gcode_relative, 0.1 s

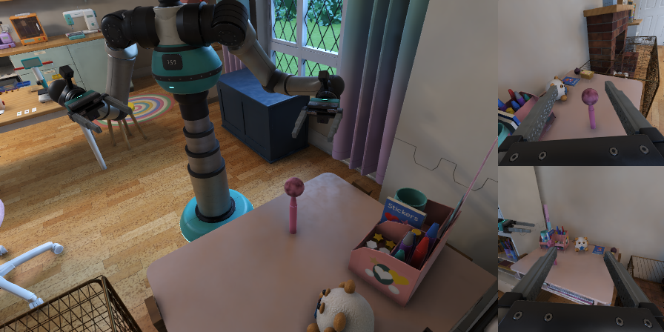R 350 -52 357, 38 91 -14, 91 -40 -11, 80. L 244 434 271, 96 -22 -20, -23 -97 -4, 80. Camera 890 441 645, -78 -22 -59, -22 97 -8

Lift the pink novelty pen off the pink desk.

T1 G91 G1 X0.0 Y0.0 Z-2.0
